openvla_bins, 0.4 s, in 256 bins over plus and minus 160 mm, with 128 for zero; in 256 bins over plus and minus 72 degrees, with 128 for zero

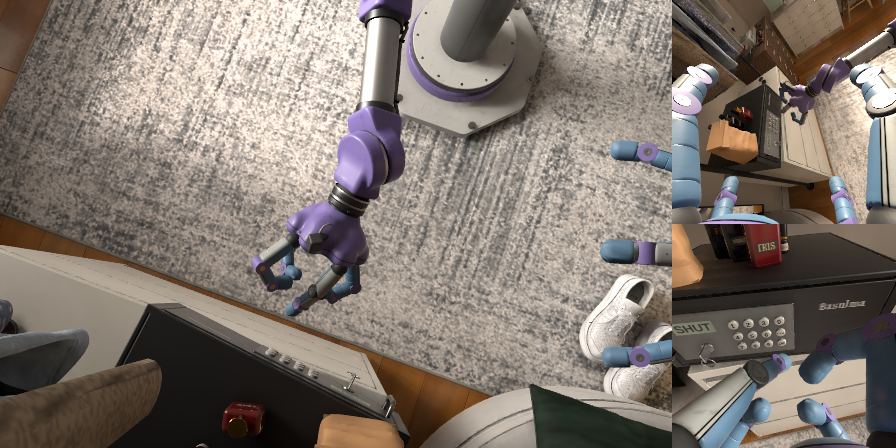R -68 131 941, -45 86 26, -44 -46 77, 16, tips 0 -1 179, 34 0 132, 0 34 132, -34 0 132. L 306 31 626, -89 -3 46, 6 -100 4, 195, tips 0 110 179, 110 0 179, 0 -110 179, -110 0 179. Camera 1056, 0 -12 -99

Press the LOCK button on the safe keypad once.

147 78 107 122 138 131 20 128 129 127 128 128 128 128 128 128 128 128 128 128 128 128 128 128 128 255 128 128 128 128 128 128 128 128 128 128 128 128
